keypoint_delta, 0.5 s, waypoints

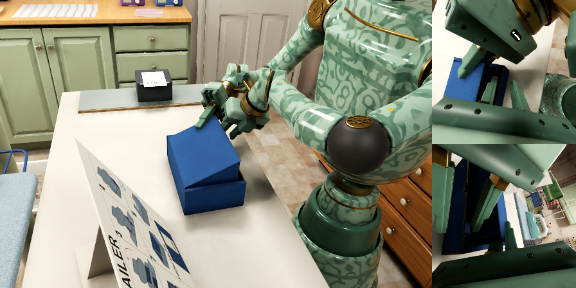R -11 496 792, -46 34 -82, -39 -91 -16, 6. L 59 517 801, -41 85 33, 90 34 27, 29. Base. Camera 606, 3 57 82, 100 -6 0

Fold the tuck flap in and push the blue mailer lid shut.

R506515503492481496499491499 L506444496501508468535524478 B500500500
